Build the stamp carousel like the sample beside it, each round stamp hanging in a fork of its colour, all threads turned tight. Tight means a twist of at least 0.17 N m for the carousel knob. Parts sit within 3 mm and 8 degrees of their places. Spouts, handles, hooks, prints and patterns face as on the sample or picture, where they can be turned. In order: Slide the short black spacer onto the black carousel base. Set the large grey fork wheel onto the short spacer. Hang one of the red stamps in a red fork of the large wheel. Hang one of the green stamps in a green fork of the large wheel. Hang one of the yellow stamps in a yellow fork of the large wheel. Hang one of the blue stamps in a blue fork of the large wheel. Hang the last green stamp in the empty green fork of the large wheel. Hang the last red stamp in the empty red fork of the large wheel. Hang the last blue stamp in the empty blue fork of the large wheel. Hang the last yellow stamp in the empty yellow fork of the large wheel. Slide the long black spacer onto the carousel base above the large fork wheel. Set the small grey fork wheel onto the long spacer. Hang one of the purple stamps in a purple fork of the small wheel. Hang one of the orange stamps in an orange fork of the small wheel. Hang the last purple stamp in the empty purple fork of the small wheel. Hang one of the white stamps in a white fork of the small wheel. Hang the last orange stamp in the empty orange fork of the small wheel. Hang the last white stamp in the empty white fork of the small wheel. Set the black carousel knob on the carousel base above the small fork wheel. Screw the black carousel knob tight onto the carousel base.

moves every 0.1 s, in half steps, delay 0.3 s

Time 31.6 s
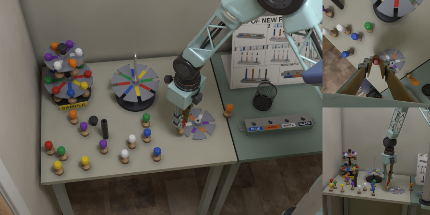C555 R535851481501600499563501577028e580661452

R447486583
R454490574
R465492554
R475494534
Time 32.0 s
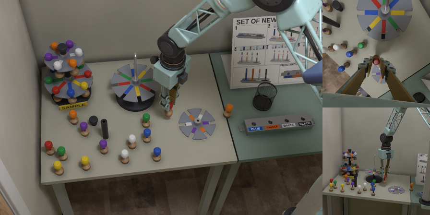C555 R523848499501600498563501577028e578667460

R488496518
hold
R500502500
hold
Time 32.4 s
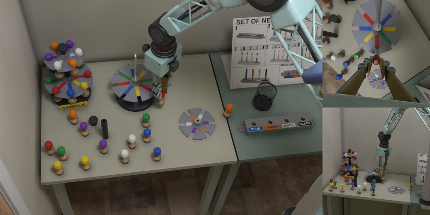C555 R516846510501600499563500577028e576671465

R500500500502500501500
hold
R492498504
R477500513
